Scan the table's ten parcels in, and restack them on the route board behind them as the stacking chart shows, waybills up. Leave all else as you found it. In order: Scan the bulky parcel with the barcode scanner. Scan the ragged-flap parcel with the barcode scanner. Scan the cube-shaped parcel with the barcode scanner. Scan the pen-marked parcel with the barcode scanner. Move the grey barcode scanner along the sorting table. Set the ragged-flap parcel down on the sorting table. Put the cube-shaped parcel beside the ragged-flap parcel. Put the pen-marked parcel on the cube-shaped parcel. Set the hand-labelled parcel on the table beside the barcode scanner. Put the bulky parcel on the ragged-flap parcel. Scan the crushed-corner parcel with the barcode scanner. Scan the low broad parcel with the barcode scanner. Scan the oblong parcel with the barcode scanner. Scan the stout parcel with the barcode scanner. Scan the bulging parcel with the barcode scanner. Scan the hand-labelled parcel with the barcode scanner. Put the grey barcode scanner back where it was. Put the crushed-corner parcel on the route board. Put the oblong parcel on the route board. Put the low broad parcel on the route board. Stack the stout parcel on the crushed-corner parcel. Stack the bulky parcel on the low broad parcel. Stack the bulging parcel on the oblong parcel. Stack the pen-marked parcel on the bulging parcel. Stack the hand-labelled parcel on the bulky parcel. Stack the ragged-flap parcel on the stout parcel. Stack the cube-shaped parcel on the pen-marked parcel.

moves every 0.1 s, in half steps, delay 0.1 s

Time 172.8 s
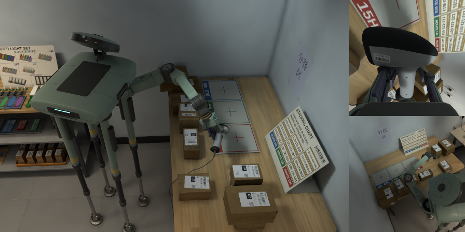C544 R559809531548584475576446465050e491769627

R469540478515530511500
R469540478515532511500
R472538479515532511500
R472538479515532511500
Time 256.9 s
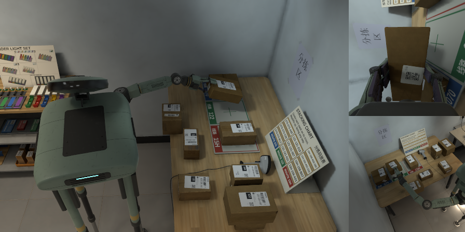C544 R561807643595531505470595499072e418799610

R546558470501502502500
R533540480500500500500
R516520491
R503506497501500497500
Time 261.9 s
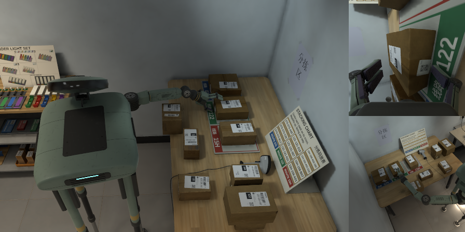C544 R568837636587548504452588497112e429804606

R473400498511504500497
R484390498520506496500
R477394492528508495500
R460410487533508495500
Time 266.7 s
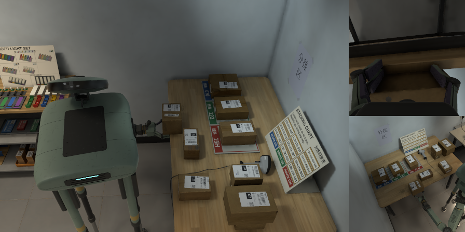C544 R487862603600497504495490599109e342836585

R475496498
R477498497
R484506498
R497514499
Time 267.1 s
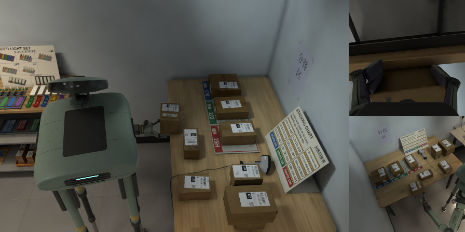C544 R482862603600497504495489599109e337832584

R512512502
R522506501
R527500502
R524500501
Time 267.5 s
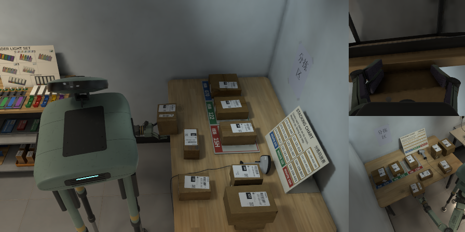C544 R484864603600496504495489599109e340834585

R516496502499500498500
R505492502500500496500
R500488500499500494500
R497490499499500494500
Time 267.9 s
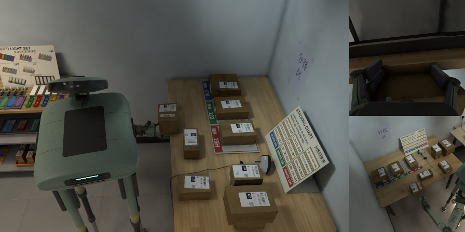C544 R487862603600494504495489599109e342836586

R487492499499500494500
R476494499499500494500e483500486
R471496499499500494500e480498484
R475498498499500494500e485496489
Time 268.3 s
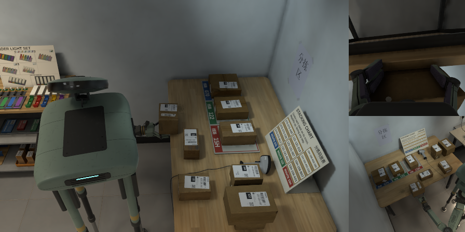C544 R485862603599491504495490599109e340836584

R484500498501500491500e494504492
R494502501501500487500e506516493
R502504499502500484500
R504506498502500484500
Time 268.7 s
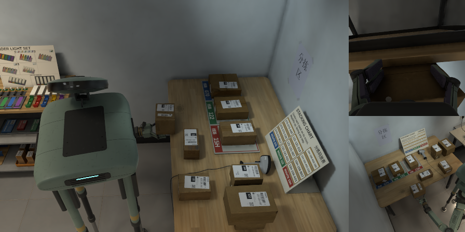C544 R481862603599484504494490599109e339837582

R504504498500500485500
R503504501500498485500
R503504501500498485500
R502504499501500487500
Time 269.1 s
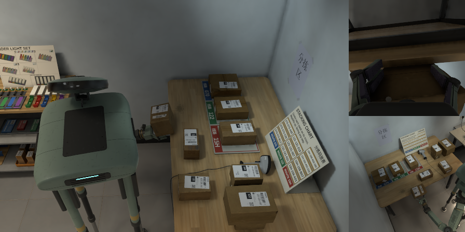C544 R481864603596472504493490599109e343843581

R502500499501500491500
hold
hold
hold
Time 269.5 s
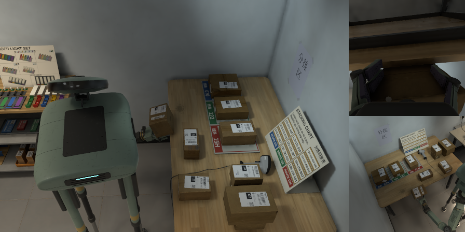C544 R482865603594465504492491599109e345847580

R500484500
R498470501
R497460499
R499456498
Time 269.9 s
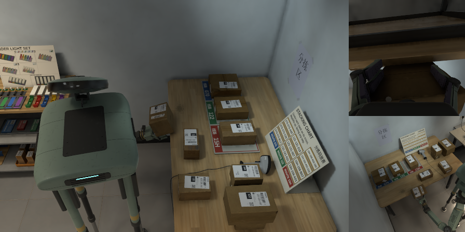C544 R482862603594466504492491599109e344846580

R500450500
R498448501
R498444501
R500440500e485484500
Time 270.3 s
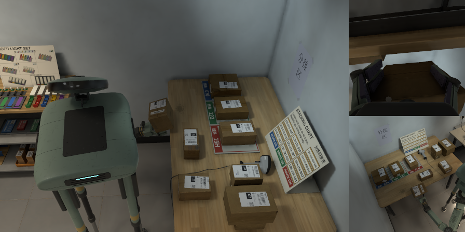C544 R481852603594466505492491599109e341842581

R499430498e485482500
R499420498e483478501
R500410500e486478502
R500406500e486476504
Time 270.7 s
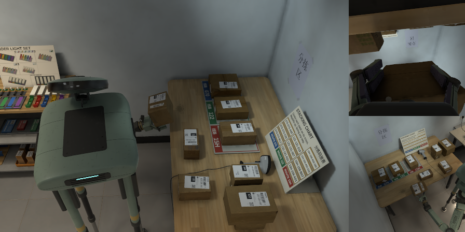C544 R481837603594466505492491599109e338838581

R500422500e489480505
R498444501e494488502
R498470501e498496501
hold
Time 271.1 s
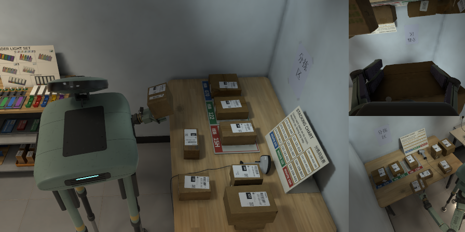C544 R481821603594466504492491599109e336834581

hold
hold
B504502496
B515507484
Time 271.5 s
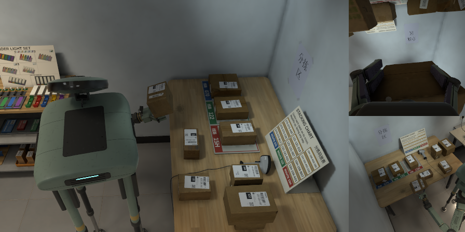C544 R481820603594466504492491599109e336834581

R500498500 B529513471
B538516463
B536515466
B525511475
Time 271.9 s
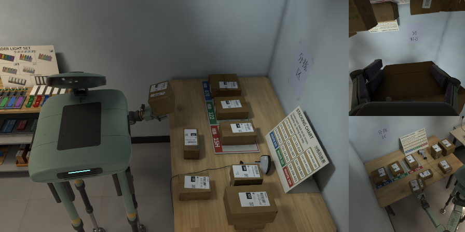C544 R484820607594465498499491600109e337834595

hold
B500500499
B499499501
B501500499
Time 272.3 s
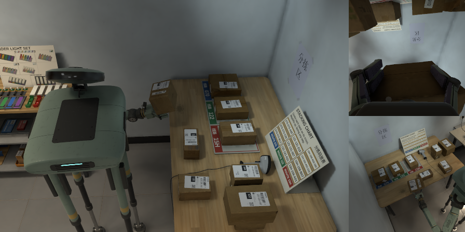C544 R486820609594466493504491599109e339834604

B502501498
B503502497
B503502497
B504502496
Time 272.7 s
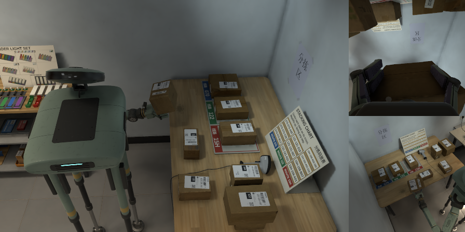C544 R486820609594466493504491599109e339834606

B505502496
B505502495
B505502495
B506503494
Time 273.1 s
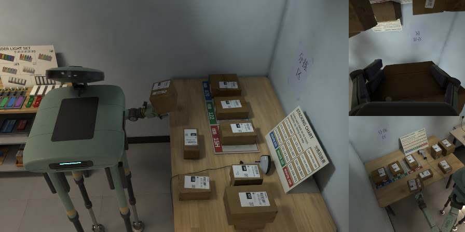C544 R487820609593466492505491599109e340834608

B507503494
B507503493
B507503493
B507504492
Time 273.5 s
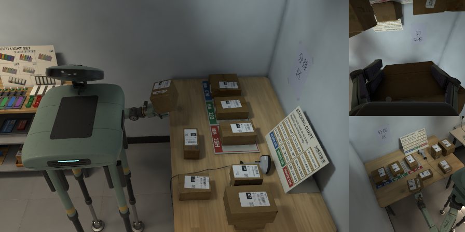C544 R488820610593466490508491599109e341834612

B508504492
B508504492
B508503492
B509504491
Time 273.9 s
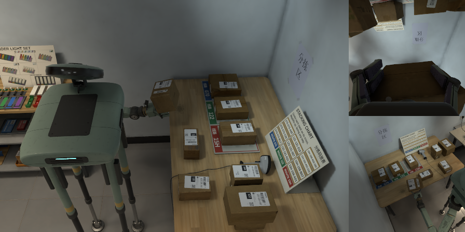C544 R489820611593466488510491599109e342834616

B509504491
B509504491
B510504490
B510505490
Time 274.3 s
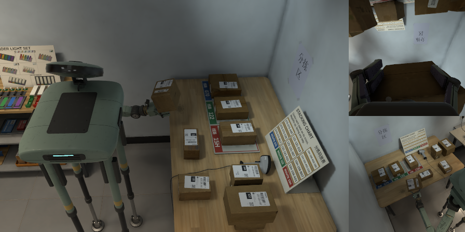C544 R490820612593465485512491599109e343834621

B510505490
B510504490
B510504490
B510504491
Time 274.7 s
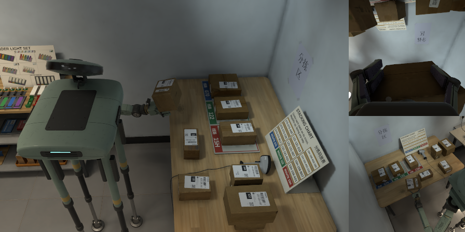C544 R492820613592465482516491598109e345834627

B510505490
B510505490
B510505490
B510504490
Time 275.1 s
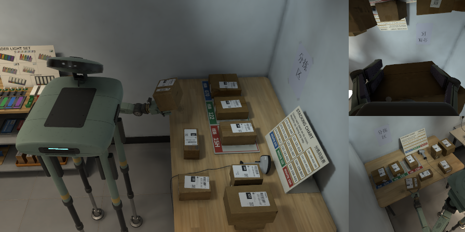C544 R493820615592466479519491598109e347834634

B509504490
B509504490
B509504491
B509504492
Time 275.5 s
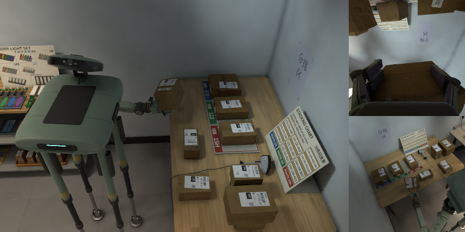C544 R495820616591466477521491597109e349834637

B509504491
B509504491
B508504492
B508504493
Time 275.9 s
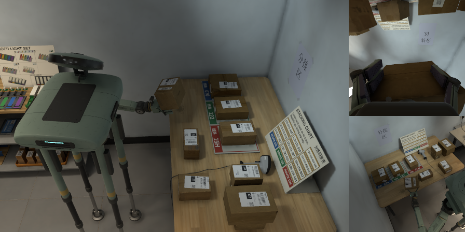C544 R496820617590466474524491597109e352834643

B507504493
B507503493
B507503493
B506503493
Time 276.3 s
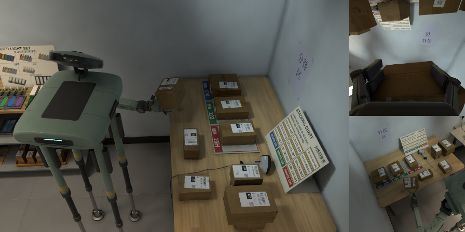C544 R497820617590466472526491596109e353834646

B505503494
B505502495
B505502496
B504502496
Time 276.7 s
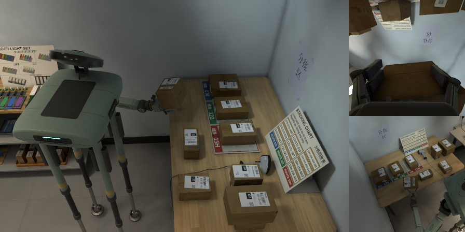C544 R498820618589466471528491596109e354834649

B504502496
B503501497
B503501498
B502501498
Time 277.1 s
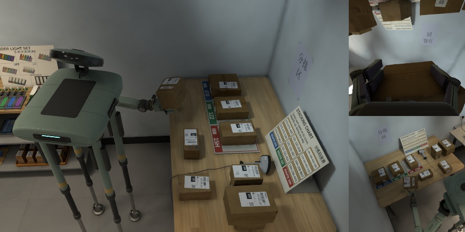C544 R499820618589466470529491595109e355834651

hold
hold
B503501497
B513506487
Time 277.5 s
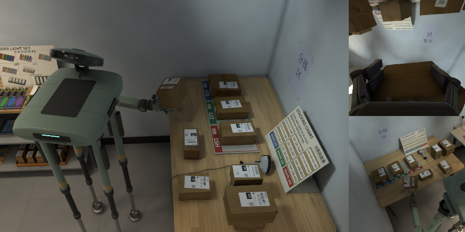C544 R499820618589466469529491595109e356834652

B527512474
B540517461
B548520453
B550521451
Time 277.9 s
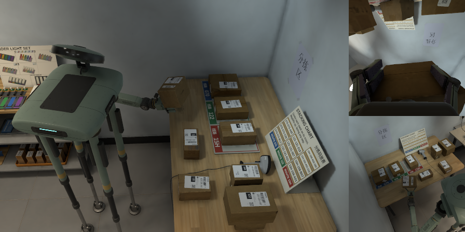C544 R503820620586466463536490593109e362834664

B548520453
B539516461
B528512472
B513506487
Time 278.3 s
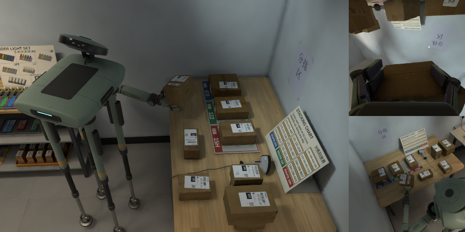C544 R511820624580465452548491587109e377834687

hold
hold
hold
hold
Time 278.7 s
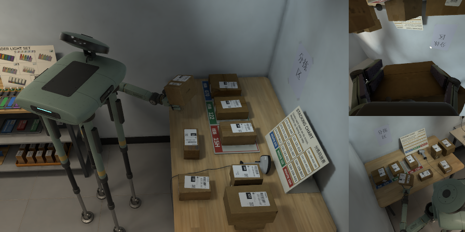C544 R512820624579466450550490586109e380834690

hold
hold
R516500522500494500500
R533502547500488500500
